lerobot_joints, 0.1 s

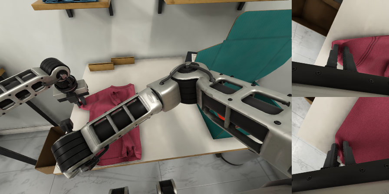R joints 71 -11 -105 102 -130 78 76, 261 164 799, 25 23 -94, 70 -72 1, 15. L joints 57 43 -67 91 -120 85 58, 497 231 796, 14 3 -99, 24 -97 0, 13. Torso joints 380. Base. Head -8 50. Camera 115 -11 1248, 64 -9 -77, -14 -99 0
{"right_j1.pos": 71.5, "right_j2.pos": -10.9, "right_j3.pos": -105.1, "right_j4.pos": 102.1, "right_j5.pos": -129.6, "right_j6.pos": 77.9, "right_j7.pos": 75.5, "right_grip.pos": 14, "left_j1.pos": 56.7, "left_j2.pos": 42.7, "left_j3.pos": -66.9, "left_j4.pos": 91.1, "left_j5.pos": -120.4, "left_j6.pos": 85.0, "left_j7.pos": 57.6, "left_grip.pos": 12, "t1.pos": 379.6, "forward.pos": 0.0, "left.pos": 0.0, "turn_left.pos": 0.0, "pan.pos": -8.0, "tilt.pos": 50.1}

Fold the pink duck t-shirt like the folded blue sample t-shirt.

{"right_j1.pos": 71.4, "right_j2.pos": -10.8, "right_j3.pos": -105.3, "right_j4.pos": 101.9, "right_j5.pos": -129.8, "right_j6.pos": 77.7, "right_j7.pos": 75.4, "right_grip.pos": 10, "left_j1.pos": 56.3, "left_j2.pos": 42.7, "left_j3.pos": -67.2, "left_j4.pos": 91.3, "left_j5.pos": -121.1, "left_j6.pos": 84.8, "left_j7.pos": 58.4, "left_grip.pos": 9, "t1.pos": 379.2, "forward.pos": -0.2, "left.pos": 0.0, "turn_left.pos": 0.0, "pan.pos": -7.9, "tilt.pos": 50.1}
